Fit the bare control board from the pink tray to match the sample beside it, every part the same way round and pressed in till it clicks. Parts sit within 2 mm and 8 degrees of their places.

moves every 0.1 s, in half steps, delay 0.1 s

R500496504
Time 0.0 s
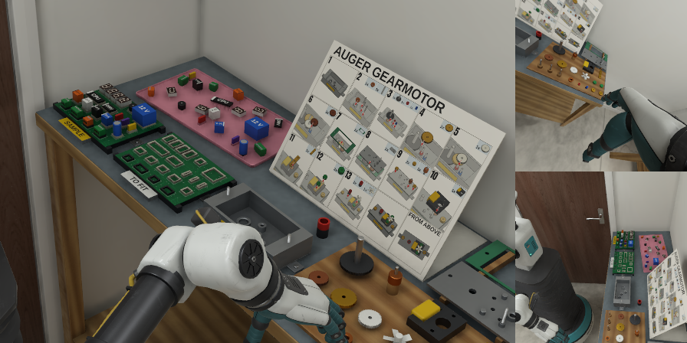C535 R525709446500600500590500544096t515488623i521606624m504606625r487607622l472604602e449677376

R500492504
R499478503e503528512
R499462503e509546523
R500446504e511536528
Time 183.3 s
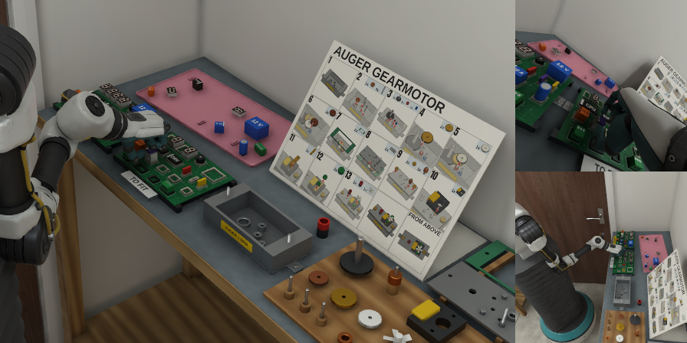C535 R465751614525595520574468559018t517524606i517569608m506544567r490542559l478541554e421722511

Ri500501500m500500506r500498504l501498503
Rm500500504r500499503l501498503
Rr500500502l501499503
Rr500500502
Rm500500501r500500502
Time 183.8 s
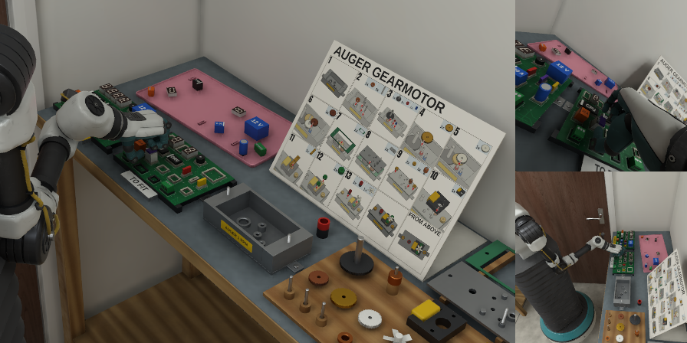C535 R465751614525595520574468559018t517524606i517570608m506543573r490540564l479539558e421722511

R499492498r500500502l500500501
R499484498r500500502l500500501
R497472499l500500501
R498456501
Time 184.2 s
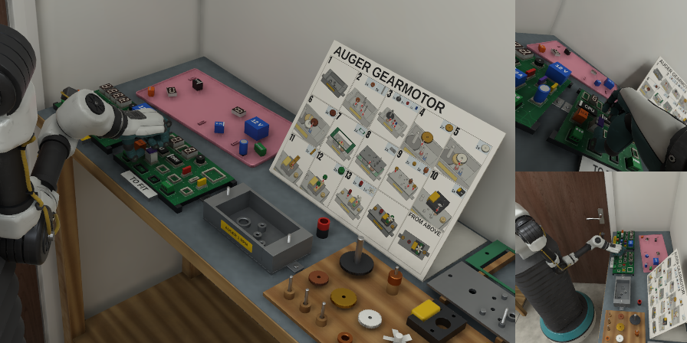C535 R465749614525595520574468559018t517524606i517570608m506543574r490540566l479539559e421722511

R498454501
R497462499
R497478499
R499488498
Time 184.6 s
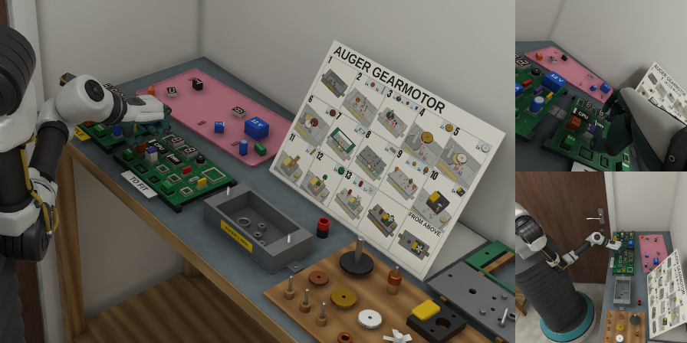C535 R465742614524595520574468559018t517524606i517570608m506543574r490540566l479539559e421722513

hold
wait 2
Rt500499501i500501502
Rt500494509i498508511
Rt501482517i497521517
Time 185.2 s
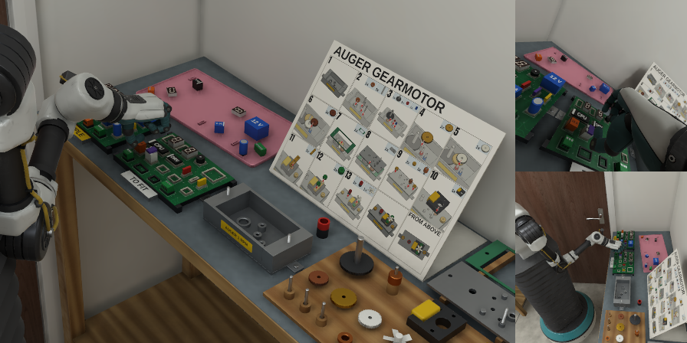C535 R465741614525595520574468559021t517522609i517573612m506543574r490540566l479539559e421722513

Rt499471515i499528513
Rt500472507i500522505
Rt499483501i501513499
Rt498492499
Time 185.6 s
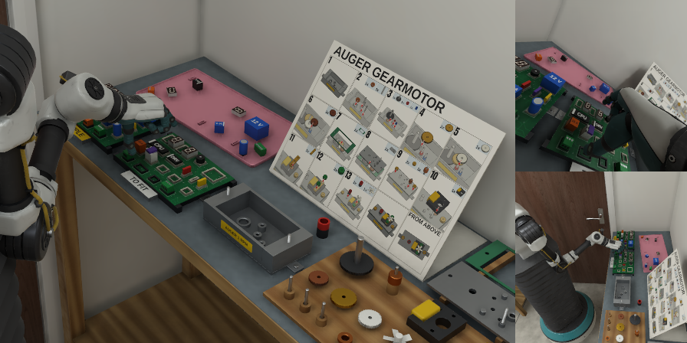C535 R465741614525595520574468559068t517491624i515604624m506543574r490540566l479539559e421722513

Ri500502499
hold
R497492499502500504500
R499484498505498511500
R503480496513496523500t500511501i500489500
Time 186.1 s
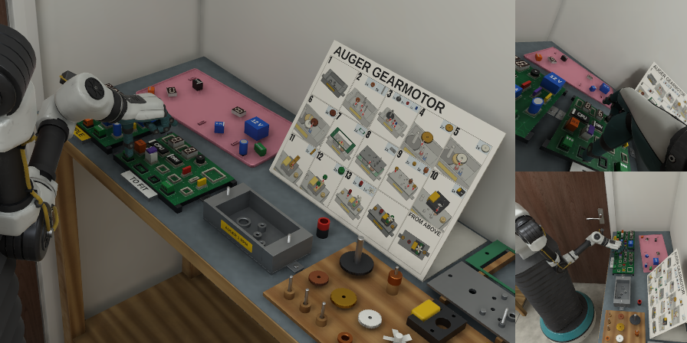C535 R465741614523595521575469559070t515488623i515602625m506543574r490540566l479539559e422722513

R506478493522492536500
R508484489530490550500t500514501i500489500
R508490489534490557500t500512500i500490500
R506498488536494561500t500512500i500488500
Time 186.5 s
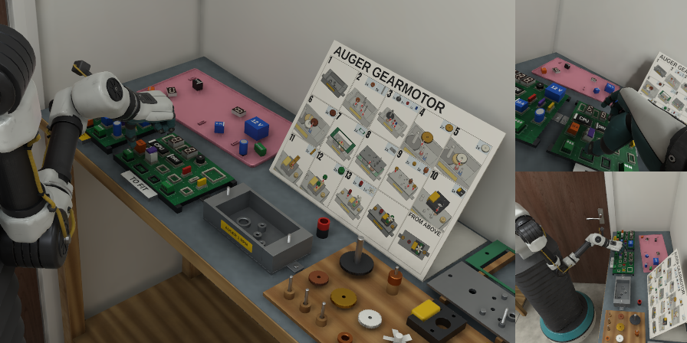C535 R465738613495593537578481559050t515501625i515590625m506543574r490540566l479539559e436722504

R504500489534496557500t500512500i500489500
R500506491529498548500t500511500i500489500
R500510496520500533500t500510500i500488500
R499516498511502519500t500509500i500494500
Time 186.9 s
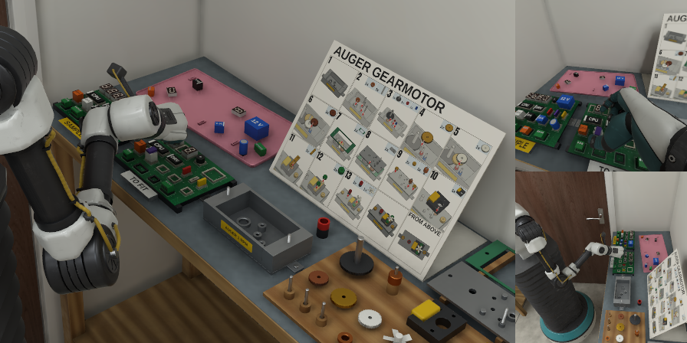C535 R465738612462575555581497559028t515516625i515575626m506543574r490540566l479539559e452719492

R498518501t500509500i500494500
R498516501t500501499i500495499r500500499
Rt500503500i500497500r499500500
Rt500502499i500497499r500501500
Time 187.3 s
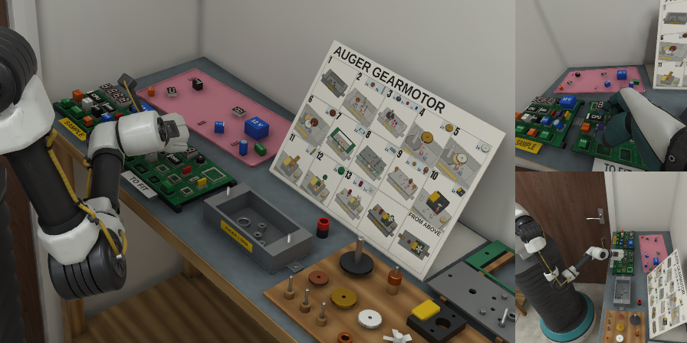C535 R465741612459571558581500558017t515523624i515567625m506543574r490540566l479539559e452719491

R497498499t500507499i501494499m500500497r500501498l500501498
Rt500501500i500499500m499500500r501500500l501500500
Rt500503500i500497500m500500499r500500499l500500499
Rt499499501i499504501m500500502r500499501l500500501
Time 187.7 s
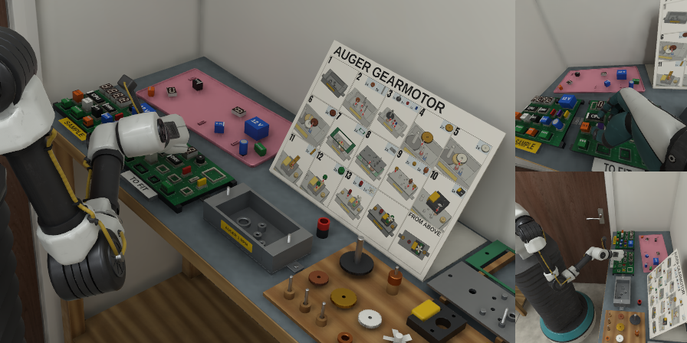C535 R465742612459571558581500558011t515527624i516564625m506543573r490540565l479539559e451719491

R500500500500498500500t499497500i499506500l500500501
R501506502500496500500r500500501
R501516502500496500500i500503500
R498524501t500499500
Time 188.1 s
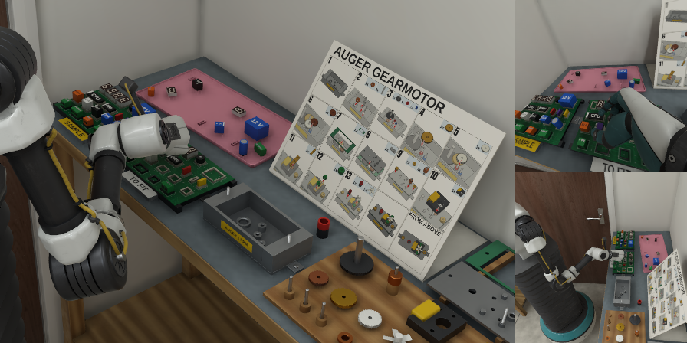C535 R465743612458571557580500560017t515525624i515569625m506543574r490540566l479539560e452718491

R498526501
R497522499
R498512501t501504500i500495500
R498506501
